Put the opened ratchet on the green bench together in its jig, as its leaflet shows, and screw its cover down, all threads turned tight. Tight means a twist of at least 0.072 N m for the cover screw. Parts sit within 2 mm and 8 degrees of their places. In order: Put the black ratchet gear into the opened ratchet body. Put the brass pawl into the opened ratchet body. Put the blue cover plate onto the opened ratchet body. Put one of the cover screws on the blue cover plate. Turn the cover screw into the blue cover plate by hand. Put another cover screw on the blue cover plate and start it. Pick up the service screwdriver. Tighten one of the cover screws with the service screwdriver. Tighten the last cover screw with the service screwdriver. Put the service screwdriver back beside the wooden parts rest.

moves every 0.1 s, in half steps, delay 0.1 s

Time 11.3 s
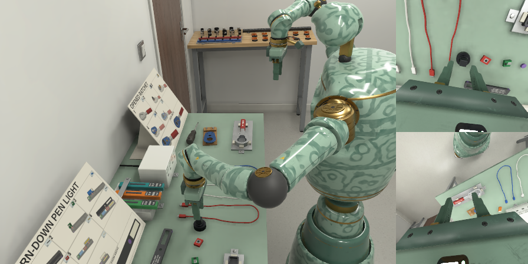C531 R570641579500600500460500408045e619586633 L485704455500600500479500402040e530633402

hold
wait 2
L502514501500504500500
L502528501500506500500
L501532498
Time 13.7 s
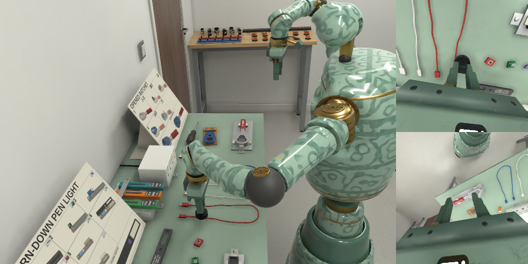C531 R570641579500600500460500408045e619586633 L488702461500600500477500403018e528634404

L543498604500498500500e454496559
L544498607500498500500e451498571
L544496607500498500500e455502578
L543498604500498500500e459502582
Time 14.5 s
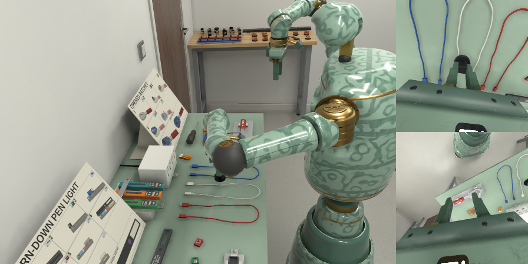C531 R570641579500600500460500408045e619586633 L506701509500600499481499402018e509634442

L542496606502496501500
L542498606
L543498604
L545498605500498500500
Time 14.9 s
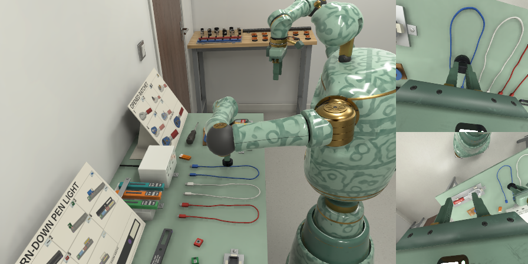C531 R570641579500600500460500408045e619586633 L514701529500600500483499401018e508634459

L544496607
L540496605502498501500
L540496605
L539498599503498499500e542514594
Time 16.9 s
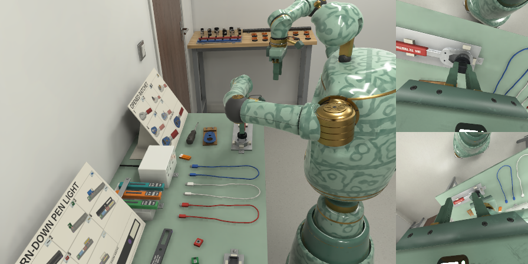C531 R570641579500600500460500408045e619586633 L532702575500600500487500401018e524636505

L498510499
L499510497
L501508498
L501508498
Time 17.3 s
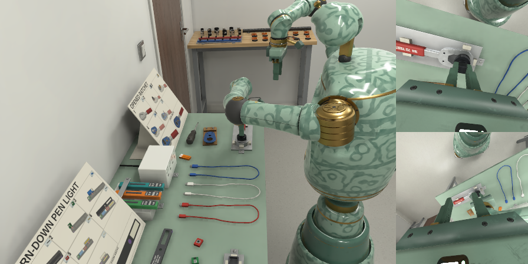C531 R570641579500600500460500408045e619586633 L532705575500600500487500401018e524638505

L500508500
L500510500
L500512500
L500512500
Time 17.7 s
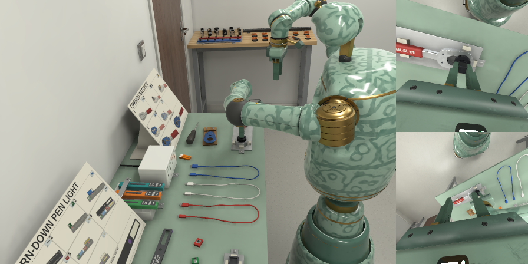C531 R570641579500600500460500408045e619586633 L532707575500600500487500401018e524639505

L500510500
L502508501502500501500
hold
hold
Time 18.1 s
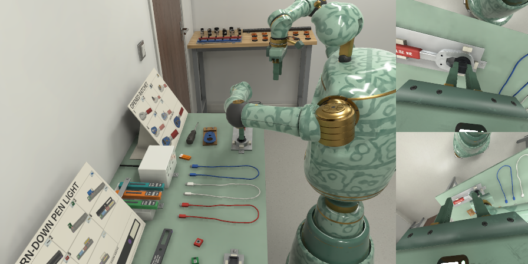C531 R570641579500600500460500408045e619586633 L532709575500600500487500401018e525640505

L500498500500500500514
L500500500
hold
L501500498
hold
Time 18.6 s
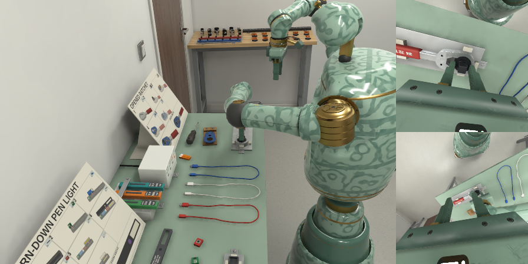C531 R570641579500600500460500408045e619586633 L532709575500600500487500401032e525641505

hold
L500494500
L501472498
L500450488
L489458450500496500500
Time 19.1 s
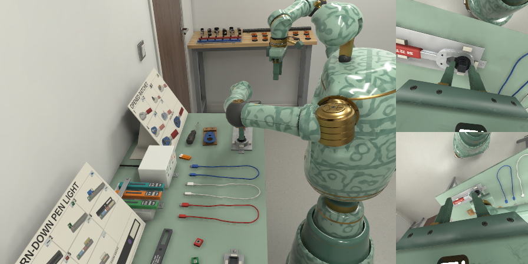C531 R570641579500600500460500408045e619586633 L532707575500600500487500401032e524639504

L479478410500494500500
L472494389498494499500
L472498382498492499496
L473500380498492499500
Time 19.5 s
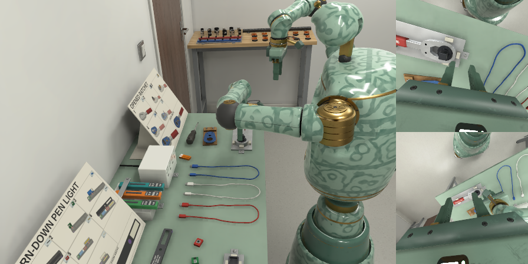C531 R570641579500600500460500408045e619586633 L528701559499600501490501401032e515634490

L475500381499492497500
L474502383498492499500e480500384
L474502383498492499500e491500385
L474502383498494499500e500500384
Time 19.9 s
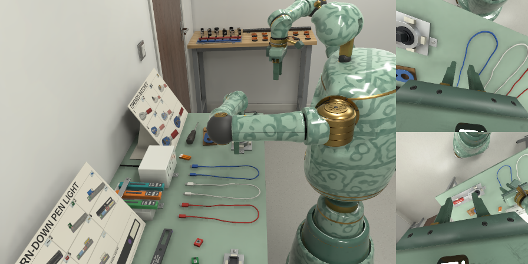C531 R570641579500600500460500408045e619587633 L522701534499600501496501400028e508632465

L475500381498494499500e510498382
L476500382498492499500e520500381
L476500382498492499500
L476502382498492499500
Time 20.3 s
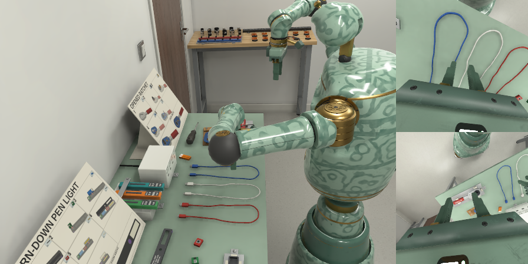C531 R570641579500600500460500408045e619586633 L517701510499600501501501400028e510632439

L478502383498492499500
L478502383498492499500
L477500380498492499500
L478500383498492499500
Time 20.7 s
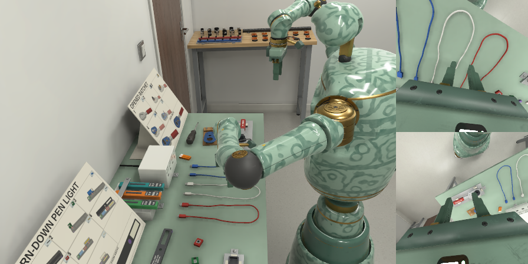C531 R570641579500600500460500408045e619586633 L511701482500600501508501400028e524631409

L479500381498490499500
L480502384499490502500
L482502385499492502500
L483500383498492499500
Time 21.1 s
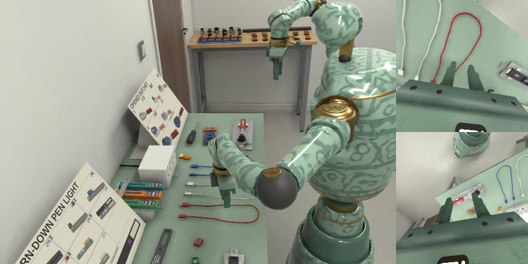C531 R570641579500600500460500408045e619586633 L507701457499600501514501401028e542630393

L484500384498490499500
L484500384500490500500
L487500383500492500500
L488500381499492502500e559496476
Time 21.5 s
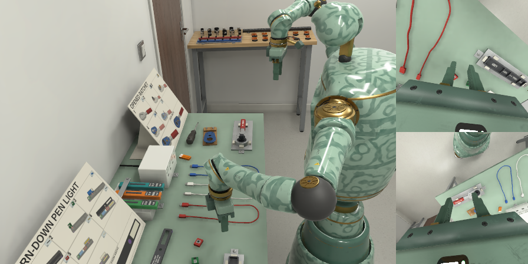C531 R570641579500600500460500408045e619586633 L503701431500600501521501402028e557628384

L490500382497492501500e555504480
L492500383497492501500
L493500384500492500500
L496498383500492500500
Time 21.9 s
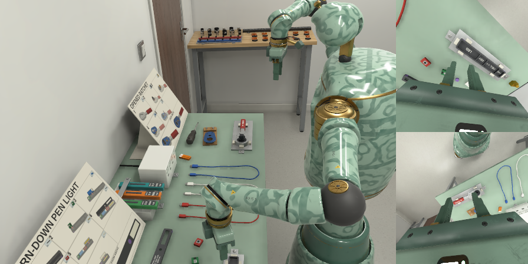C531 R570641579500600500460500408045e619586633 L502701406500600500526500403028e568629381

L497498382497492501500
L499500383497492501500e518506496
L500500381499494502500e505510498
L502500385499494502500e498510499
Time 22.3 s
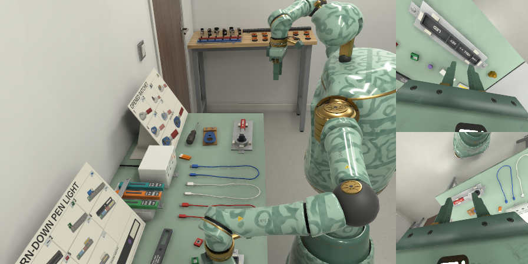C531 R570641579500600500460500408045e619586633 L502701381500600501532501405028e571629380

L503502387
L502512410497496501500
L501524436
L500528468
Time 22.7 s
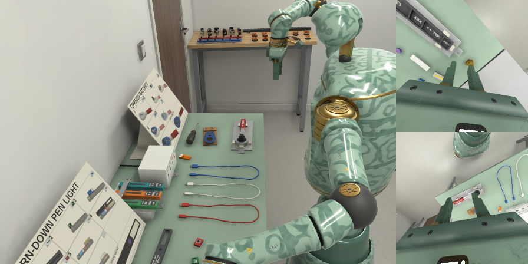C531 R570641579500600500460500408045e619586633 L503702361500600501535501406028e569630381

L499526490
L500516500
hold
hold
